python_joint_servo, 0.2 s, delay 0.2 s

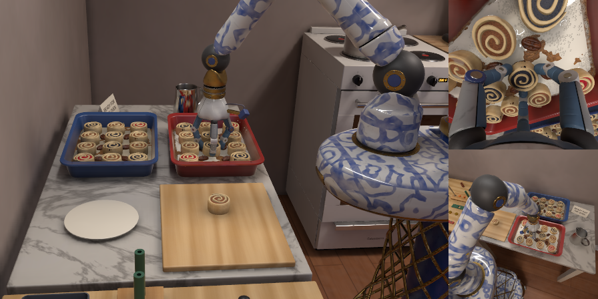R joints 34 41 5 107 -7 32 -51, 451 -224 35, 0 0 -100, 89 45 0, 42, tips 0 -29 146, 25 14 146, -25 15 146. Torso joints 551. Base. Camera 626 1088 631, -14 -90 -41, -99 14 5
arm.servo_j([0.596, 0.720, 0.096, 1.865, -0.118, 0.562, -0.890])
arm.gripper.move(0.042)
arm.move_thumb(0.000, -0.029, 0.146)
arm.move_index(0.025, 0.014, 0.146)
arm.move_middle(-0.025, 0.015, 0.146)
torso.move(0.551)
base.move(0.000, 0.000, 0.000)

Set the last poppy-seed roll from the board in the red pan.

arm.move_thumb(0.000, -0.030, 0.146)
arm.move_index(0.024, 0.014, 0.146)
arm.move_middle(-0.025, 0.014, 0.147)
